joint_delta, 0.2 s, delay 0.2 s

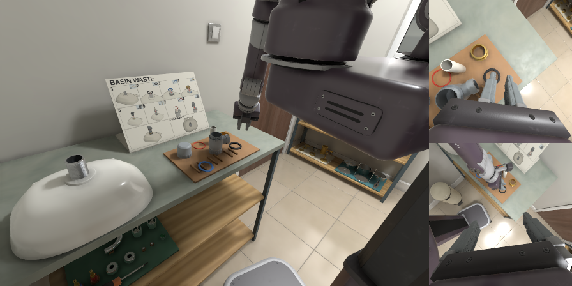R joints 8 -5 13 144 58 27 46, 318 -140 418, 26 35 -90, 94 -31 15, 94. L joints -21 31 85 49 164 16 8, 446 23 118, 43 -25 -87, -50 -87 0, 22. Torso joints 909. Camera -181 443 458, 78 -37 -50, -39 -92 6

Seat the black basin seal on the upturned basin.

R500508487508506499494500 L477647535270496456526500
